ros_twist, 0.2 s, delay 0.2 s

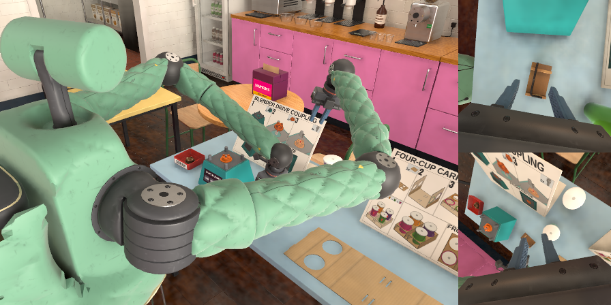R 970 -83 331, -5 32 -95, 59 -75 -28, 28. L 742 -17 87, 9 32 -94, 96 -27 0, 60. Base. Camera -211 -656 946, 65 56 -51, 65 -76 -1

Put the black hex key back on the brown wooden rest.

right_twist: {linear: {x: 0.000, y: 0.000, z: 0.000}, angular: {x: 0.00, y: 0.00, z: 0.00}}
right_gripper: {position: 0.028}
left_twist: {linear: {x: -0.006, y: -0.016, z: 0.042}, angular: {x: 0.00, y: 0.00, z: 0.00}}
left_gripper: {position: 0.060}
cmd_vel: {linear: {x: 0.000, y: 0.000}, angular: {z: 0.00}}
